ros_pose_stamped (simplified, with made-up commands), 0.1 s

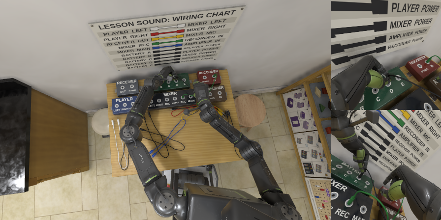R 607 129 968, 47 15 -87, 84 22 49, 6, tips 15 32 124, 15 62 126, 6 43 74, -10 40 66, -22 39 60. L 678 241 917, 5 -62 -79, -100 -8 0, 0, tips 15 -38 124, 17 -50 125, 7 -44 66, -10 -42 59, -21 -40 54. Base. Camera 239 246 1965, 21 3 -98, 13 -99 0
right_pose: {position: {x: 0.6066, y: 0.1286, z: 0.9681}, orientation: {x: 0.588, y: 0.768, z: 0.208, w: 0.147}}
right_gripper: {position: 0.0056}
right_thumb: {thumb_x: 0.0150, thumb_y: 0.0319, thumb_z: 0.1244}
right_index: {index_x: 0.0154, index_y: 0.0616, index_z: 0.1257}
right_middle: {middle_x: 0.0061, middle_y: 0.0434, middle_z: 0.0744}
right_ring: {ring_x: -0.0097, ring_y: 0.0400, ring_z: 0.0658}
right_little: {little_x: -0.0216, little_y: 0.0393, little_z: 0.0596}
left_pose: {position: {x: 0.6780, y: 0.2410, z: 0.9170}, orientation: {x: 0.695, y: -0.640, z: 0.239, w: 0.222}}
left_gripper: {position: 0.0000}
left_thumb: {thumb_x: 0.0154, thumb_y: -0.0379, thumb_z: 0.1244}
left_index: {index_x: 0.0171, index_y: -0.0505, index_z: 0.1252}
left_middle: {middle_x: 0.0065, middle_y: -0.0438, middle_z: 0.0660}
left_ring: {ring_x: -0.0104, ring_y: -0.0420, ring_z: 0.0589}
left_little: {little_x: -0.0214, little_y: -0.0405, little_z: 0.0536}
base: {forward: 0.0000, left: 0.0000, turn_left: 0.000}

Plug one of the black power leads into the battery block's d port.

right_pose: {position: {x: 0.6070, y: 0.1288, z: 0.9678}, orientation: {x: 0.588, y: 0.768, z: 0.207, w: 0.147}}
right_thumb: {thumb_x: 0.0149, thumb_y: 0.0315, thumb_z: 0.1240}
right_index: {index_x: 0.0159, index_y: 0.0614, index_z: 0.1254}
right_middle: {middle_x: 0.0061, middle_y: 0.0435, middle_z: 0.0740}
right_little: {little_x: -0.0215, little_y: 0.0393, little_z: 0.0597}
left_pose: {position: {x: 0.6754, y: 0.2407, z: 0.9093}, orientation: {x: 0.696, y: -0.641, z: 0.234, w: 0.222}}
left_thumb: {thumb_x: 0.0157, thumb_y: -0.0469, thumb_z: 0.1218}
left_index: {index_x: 0.0187, index_y: -0.0399, index_z: 0.1210}
left_middle: {middle_x: 0.0065, middle_y: -0.0438, middle_z: 0.0680}
left_ring: {ring_x: -0.0104, ring_y: -0.0411, ring_z: 0.0600}
left_little: {little_x: -0.0208, little_y: -0.0405, little_z: 0.0540}
base: {forward: 0.0002, left: 0.0000, turn_left: 0.000}
